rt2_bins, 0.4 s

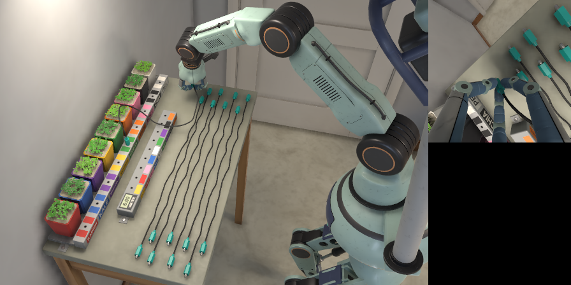R 561 -313 903, 11 -33 -94, -31 88 -35, 7, tips 0 -13 144, 9 5 144, -10 5 144. Base. Camera 214 810 1909, 16 -65 -74, -97 -23 0

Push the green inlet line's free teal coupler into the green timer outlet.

0 136 161 185 159 139 84 194 128 130 126 126 128 126 129 128 127 128 128 128
